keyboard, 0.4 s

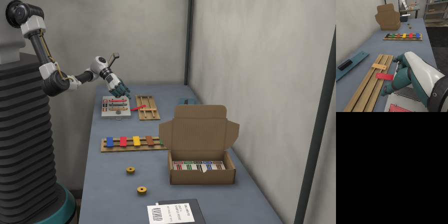R -182 567 1651, 70 71 8, 14 -2 -99, 68, tips 15 -11 123, 15 101 125, 6 43 75, -10 40 66, -22 39 60. Base. Camera 652, 1 37 93, 100 -3 0

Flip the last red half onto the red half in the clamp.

> d23 f27 s3 k3 q6 j14 x10 thumb 0 6 1 index 0 -1 2 middle 0 0 -3 ring 0 0 -3 little 1 1 -2
